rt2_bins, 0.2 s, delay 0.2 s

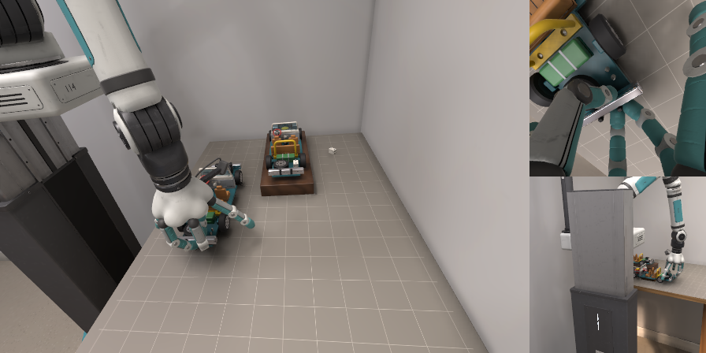R 398 -214 45, 1 8 -100, -10 -99 -8, 12, tips 0 -15 146, 100 -33 139, 8 11 146, -8 11 146, -101 -33 139. Base. Camera 571 -560 406, -6 84 -55, 99 0 -11

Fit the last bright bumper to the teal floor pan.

0 128 128 128 128 128 128 230 128 128 128 128 128 128 129 128 128 127 128 128 128 128 128 128 128 128
